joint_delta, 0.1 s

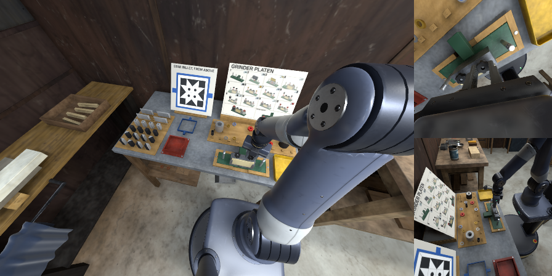R joints -6 23 115 0 43 23, 376 31 98, 0 0 -100, -30 -96 0, 26. Torso joints 467. Base. Camera 11 170 703, 57 13 -81, 22 -97 0

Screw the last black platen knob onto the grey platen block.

R502501501500494754492 B500500500
